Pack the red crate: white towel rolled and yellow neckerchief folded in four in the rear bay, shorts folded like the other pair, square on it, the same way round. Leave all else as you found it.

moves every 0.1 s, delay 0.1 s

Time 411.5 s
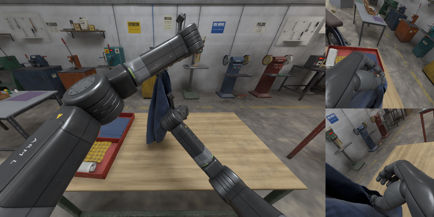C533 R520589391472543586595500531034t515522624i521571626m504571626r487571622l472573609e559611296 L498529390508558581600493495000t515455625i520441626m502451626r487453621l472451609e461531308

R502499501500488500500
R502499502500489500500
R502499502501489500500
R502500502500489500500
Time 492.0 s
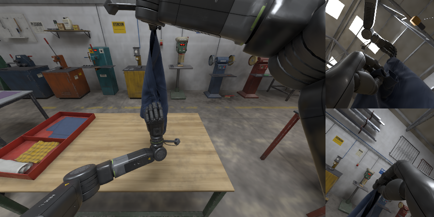C533 R491491386499557582499418557000t511550622i522548625m502554628r487547622l472549609e559503294 L492568362482448584487586550000t514450619i525442625m503442626r488449622l473447609e428608296

R512503497499500500500 L486487498484503501500t507473483
R512503497499500500500 L486487498484502501500
R512503498498500500500 L487488498484502501500
R512503498 L486487499484502501500i495524489e479493495
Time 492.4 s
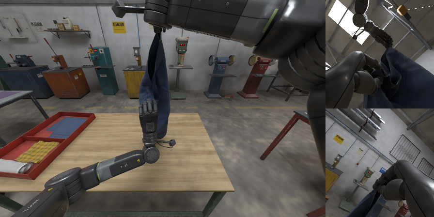C532 R496493386499559581499419559000t511550622i522548625m502554628r487547622l472549609e564503294 L486564363486469594488595530000t514450619i525442626m503442626r488450622l472448609e418607292

R512504498499500500500 L486487499484502501500e480491496
R512504497499500500500 L486486499484502501500m502514493e482490497
R512503497499500500500 L487487499484502500500e483490498
R512503497499500500500 L487487499484503500500t508473483
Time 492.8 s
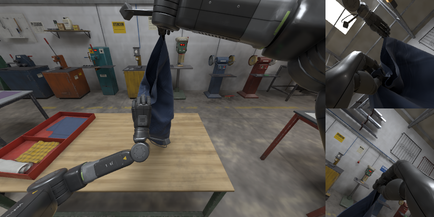C532 R500495385499560580499420560000t511550622i522548625m502554628r487547622l472549609e569504294 L481560363489491599487599508000t512450619i522442626m502443626r488450622l472448609e409604290

R512504497498500500500 L488487500484503502500
R513505497498499499500e512500497 L489484502485504505500i497525488
R513506497498499499500e513500497 L491483504486506507500
R514506497498499499500e513501497 L492482505486507507500
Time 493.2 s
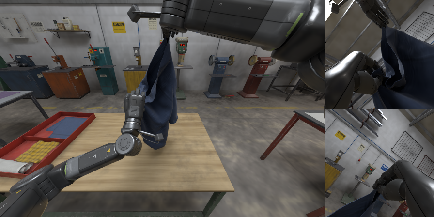C532 R504497385499562578499422562000t511550622i522548625m502554628r487547622l472549609e573505293 L476556364493513599484598486000t512449619i523442626m502442626r488450622l472448609e402598290

R513507497497499499500 L492483505486507507500
R514507497497499498500 L492483505486506507500i496525489
R513507497498499498500 L492483506486506507500
R513507497498499499500 L493483506486507507500
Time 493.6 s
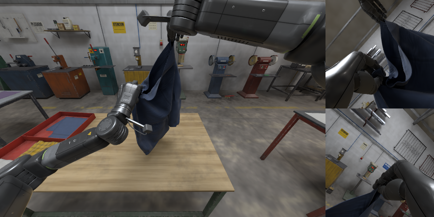C532 R509500384499565576497424565000t511550622i522548625m502554628r487547622l472549609e579505292 L473551366499529596474592472000t513450619i523442626m502442626r488450622l472448609e394585291

R514507497497498499500 L492483506485507507500
R513507497 L492483505485507507500l500501500
R513507497498499499500 L492483505486506508500r500501500
R513507497498499498500 L493483505486506508500
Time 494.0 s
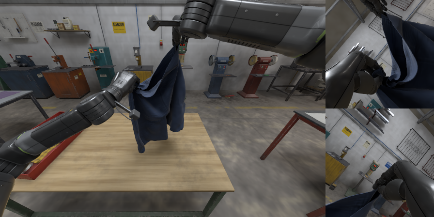C532 R514504384498567574494426567000t511550622i522548625m502554628r487547622l472549609e584507291 L469545369504547588462582457000t513450620i523442626m502443626r488450622l472448609e389570291

R514507497497499498500 L493483506485507507500i497526488
R513507497497499499500 L493483506485507506500
R514509497497498499500e511502495 L494483506486507507500
R514512496496498498500 L495482507487508509500i498526488e507470504
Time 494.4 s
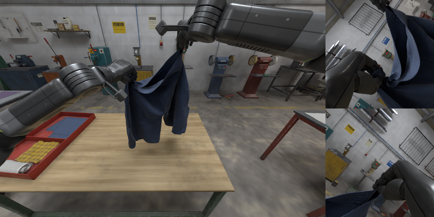C532 R520508383499570571491429570000t511550622i522548625m502554628r487547622l472549609e589509291 L465538372505566575449566445000t512450620i521442626m502443626r488451622l472449609e387557290

R515514496494498498500 L496482508488509509500
R515515496494498498500 L497481509488510509500
R515517497494497498500 L497482509488510509500
R515517496494497498500 L497482509489510510500
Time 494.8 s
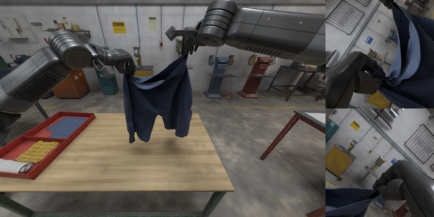C532 R525514382499575566488434574000t511550622i522548625m502554628r487547622l472549609e594510289 L463532375505579561435549442000t512450620i522442626m502442626r488451622l472449609e391546293

R515516496493498498500 L497482509489510510500
R515516496493498498500 L497482509489510509500
R511514496495498498500 L497484506490508508500
R506507497 L498491502
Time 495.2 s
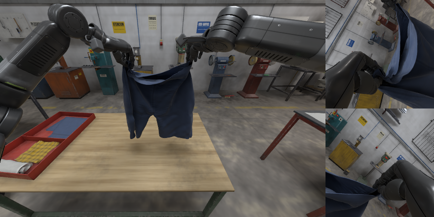C533 R531521381499581559483442580000t511550622i522548625m502554628r487547622l472549609e599513287 L462526379501588547422530445000t512450620i522442626m502442626r488451622l472449609e401537298

hold
hold
hold
hold
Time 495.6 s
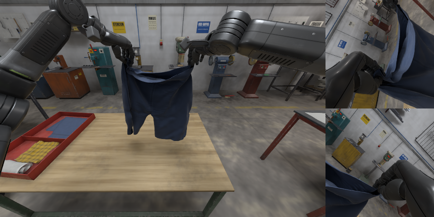C533 R532524380499582557482443580000t511550622i522548625m502554628r487547622l472549609e600514287 L461524379499591542419524447000t512450620i522442626m502442626r488451622l472449609e405533299

R501498499
hold
hold
hold
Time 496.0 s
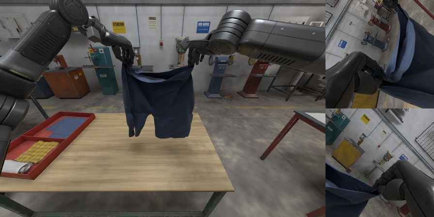C533 R532524380499582557482443580000t511550622i522548625m502554628r487547622l472549609e601514287 L461524379499591542419524447000t512450620i522442626m502442626r488451622l472449609e405534299

hold
hold
hold
hold
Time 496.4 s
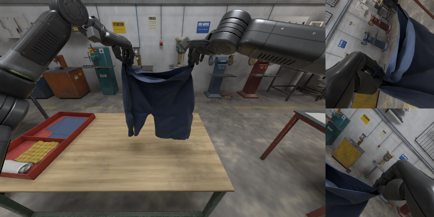C533 R532524380499582557482443580000t511550622i522548625m502554628r487547622l472549609e601514287 L461524379499591542419524447000t512450620i522442626m502442626r488451622l472449609e405534299

hold
hold
hold
hold
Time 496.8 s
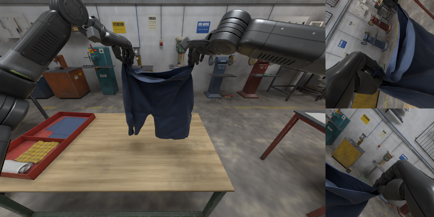C533 R532524380499582557482443580000t511550622i522548625m502554628r487547622l472549609e601514287 L461524379499591542419524447000t512450620i522442626m502442626r488451622l472449609e405534299

hold
hold
hold
hold
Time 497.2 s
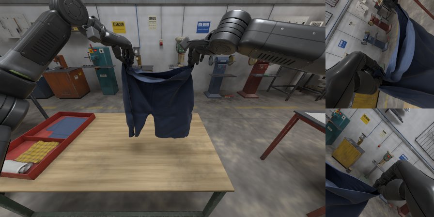C533 R532524380499582557482443580000t511550622i522548625m502554628r487547622l472549609e601514287 L461524379499591542419524447000t512450620i522442626m502442626r488451622l472449609e405534299

hold
hold
hold
hold
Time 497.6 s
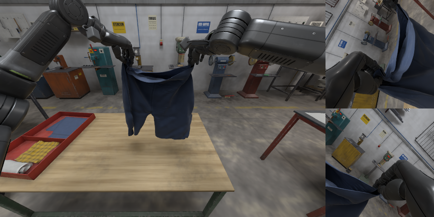C533 R532524380499582557482443580000t511550622i522548625m502554628r487547622l472549609e601514287 L461524379499591542419524447000t512450620i522442626m502442626r488451622l472449609e405534299

hold
hold
hold
hold
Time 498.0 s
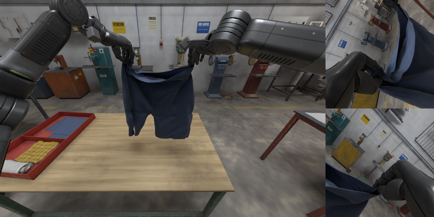C533 R532524380499582557482443580000t511550622i522548625m502554628r487547622l472549609e601514287 L461524379499591542419524447000t512450620i522442626m502442626r488451622l472449609e405534299

hold
hold
hold
hold
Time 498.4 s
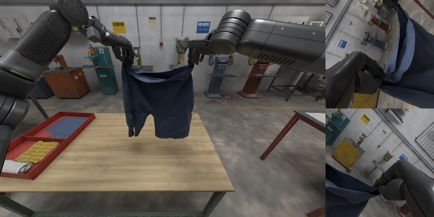C533 R532524380499582557482443580000t511550622i522548625m502554628r487547622l472549609e601514287 L461524379499591542419524447000t512450620i522442626m502442626r488451622l472449609e405534299

hold
hold
hold
hold
